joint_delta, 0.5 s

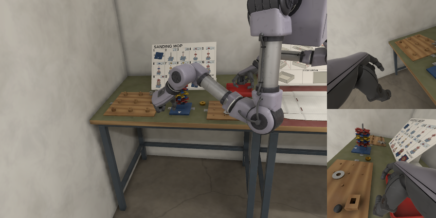R joints -26 20 119 39 -56 4, 325 -252 852, -9 39 -92, 99 13 -4, 28, tips 15 16 109, 24 76 110, 5 43 74, -11 40 66, -27 38 59. L joints -12 10 126 4 -76 45, 422 294 960, 14 -34 -93, -86 -52 6, 36, tips 15 -11 124, 24 -82 126, 5 -43 74, -11 -40 66, -27 -38 59. Torso joints 553. Base. Camera -257 1024 1494, 60 -64 -47, -76 -64 -10

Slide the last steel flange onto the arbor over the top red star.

R499502500502502501501t500500500i500500500m500500500r500500500l500500500 L501496499496499497501t500501500i500500500m500499499r500500500l500500500 B448507665
